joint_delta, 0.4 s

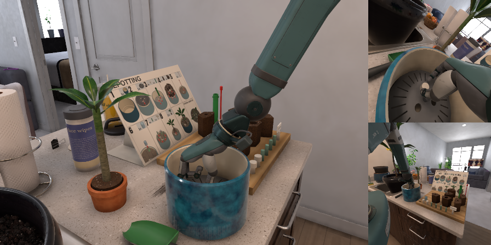R joints -55 44 110 -12 13, 367 482 986, -10 10 -99, 71 71 0, 11, tips 16 28 123, 16 66 124, 6 43 71. Torso joints 789. Base. Camera -84 759 1358, 82 -45 -36, -49 -87 -3

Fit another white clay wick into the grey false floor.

R528378556565453517t499489501i499510501m500500503 B500500500
